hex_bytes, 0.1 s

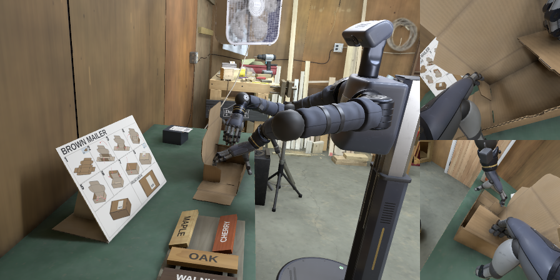R 151 477 1436, -3 100 -9, -34 -10 -94, 76, tips 15 1 124, 20 92 125, 4 92 125, -12 96 122, -28 98 106. L 129 517 1204, -11 99 2, 99 11 -6, 96, tips -20 18 111, 21 -129 107, 1 -126 108, -13 -131 105, -30 -124 84. Base. Camera 579, 2 31 95, 100 -6 0

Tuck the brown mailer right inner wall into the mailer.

7FC82680C7C980C7D66618008198078007F28068008008008007CF7FF8067C380F800800800800800800000800800800800800800800800800800800800800800800800800800
